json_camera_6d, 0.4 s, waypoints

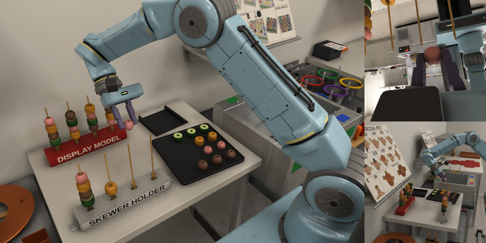R -150 6 752, 37 93 0, 82 -32 47, 24. Base. Camera 669, 0 -82 -57
{"arm": {"position": [-0.150, 0.006, 0.752], "rotation": [-0.441, 0.171, 0.881, 0.820, -0.324, 0.473], "gripper": 0.024}, "base": [0.000, 0.000, 0.000]}

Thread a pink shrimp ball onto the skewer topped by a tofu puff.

{"arm": {"position": [-0.198, 0.052, 0.698], "rotation": [-0.441, 0.171, 0.881, 0.819, -0.324, 0.473], "gripper": 0.021}, "base": [0.000, 0.000, 0.000]}
